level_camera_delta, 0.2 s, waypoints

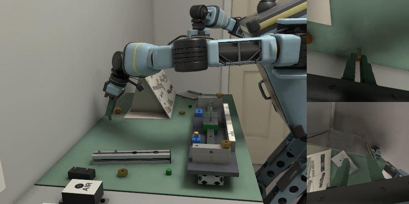R 233 203 1596, 0 100 0, 96 0 29, 36. L -181 357 1090, -34 94 6, -17 0 -99, 11. Base. Camera 1268, -1 28 96, 100 3 0

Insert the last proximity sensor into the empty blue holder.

R500500500 L535458492500500500489 B500500500
